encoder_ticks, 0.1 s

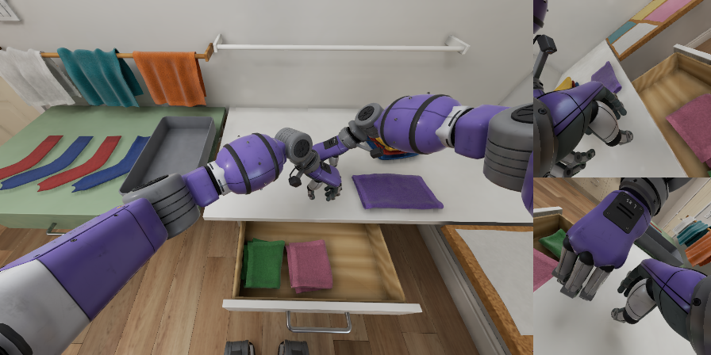R joints 103 33 -117 56 -33 54 87, 552 -171 859, 0 1 -100, 1 100 1, 32, tips 15 23 124, 21 70 126, 4 70 125, -12 71 121. L joints 74 2 -69 68 71 -60 -37, 462 -164 859, 0 0 -100, 0 100 0, 33, tips 15 -23 125, 21 -71 125, 4 -71 125, -13 -71 121. Torso joints 473. Base. Head 0 52. Camera 141 0 1356, 62 0 -78, 0 -100 0
3217,2427,716,2690,1671,2661,3038,32,15,23,124,21,70,126,4,70,125,-12,71,121,2895,2068,1260,2818,2854,1361,1628,33,15,-23,125,21,-71,125,4,-71,125,-13,-71,121,473,0,0,2048,2048,2636

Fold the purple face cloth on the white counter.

3202,2407,725,2636,1678,2685,3019,32,15,23,125,21,71,125,4,71,125,-12,71,121,2898,2050,1264,2778,2862,1367,1602,33,15,-23,125,21,-70,125,4,-71,125,-13,-71,121,473,0,0,2048,2048,2637
